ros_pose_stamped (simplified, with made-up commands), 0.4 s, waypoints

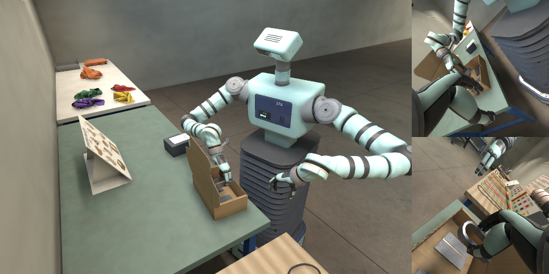R 433 -6 911, 0 0 -100, 38 92 0, 34, tips 12 15 104, 17 62 105, 3 63 105. L 382 229 947, 0 0 -100, 1 100 0, 49, tips 13 -9 104, 17 -70 105, 3 -70 105. Base. Camera 1033 507 1576, -61 -62 -50, -70 72 -4
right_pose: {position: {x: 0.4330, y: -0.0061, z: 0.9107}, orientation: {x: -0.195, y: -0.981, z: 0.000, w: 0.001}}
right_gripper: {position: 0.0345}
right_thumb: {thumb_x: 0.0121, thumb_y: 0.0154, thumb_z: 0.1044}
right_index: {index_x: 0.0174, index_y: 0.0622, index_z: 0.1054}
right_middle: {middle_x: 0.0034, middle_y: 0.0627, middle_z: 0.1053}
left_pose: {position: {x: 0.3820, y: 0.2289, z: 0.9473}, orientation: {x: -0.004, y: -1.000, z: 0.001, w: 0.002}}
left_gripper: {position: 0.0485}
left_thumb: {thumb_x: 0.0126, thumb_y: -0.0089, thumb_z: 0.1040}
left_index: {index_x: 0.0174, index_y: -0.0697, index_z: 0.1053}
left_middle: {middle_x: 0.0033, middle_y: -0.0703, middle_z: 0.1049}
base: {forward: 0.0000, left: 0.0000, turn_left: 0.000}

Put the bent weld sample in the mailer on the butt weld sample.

right_pose: {position: {x: 0.4379, y: -0.0084, z: 0.8681}, orientation: {x: -0.195, y: -0.981, z: 0.000, w: 0.001}}
right_gripper: {position: 0.0200}
right_thumb: {thumb_x: 0.0124, thumb_y: 0.0374, thumb_z: 0.0984}
right_index: {index_x: 0.0167, index_y: 0.0475, index_z: 0.1015}
right_middle: {middle_x: 0.0035, middle_y: 0.0547, middle_z: 0.1024}
left_pose: {position: {x: 0.3818, y: 0.2287, z: 0.9474}, orientation: {x: -0.004, y: -1.000, z: 0.000, w: 0.001}}
left_gripper: {position: 0.0486}
left_thumb: {thumb_x: 0.0126, thumb_y: -0.0088, thumb_z: 0.1039}
left_middle: {middle_x: 0.0034, middle_y: -0.0710, middle_z: 0.1048}
base: {forward: 0.0001, left: 0.0001, turn_left: 0.000}
